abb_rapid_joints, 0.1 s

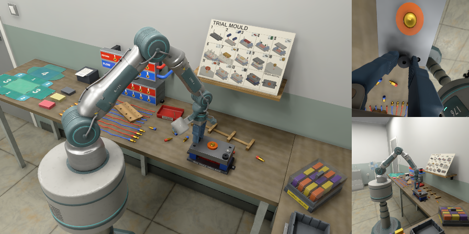R joints 22 42 104 -5 38 -115, 515 -209 118, -8 -2 -100, -99 -12 9, 28. Torso joints 307. Camera -377 -811 1059, 62 51 -60, 65 -76 2
MoveAbsJ [22.0,42.2,104.2,-4.6,37.6,-115.3], vmax, fine, tool0;
g_MoveTo 28.3;
Set_torso [306.7];

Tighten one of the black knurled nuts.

MoveAbsJ [22.5,42.4,103.9,-0.1,38.2,-89.6], vmax, fine, tool0;
g_MoveTo 17.7;
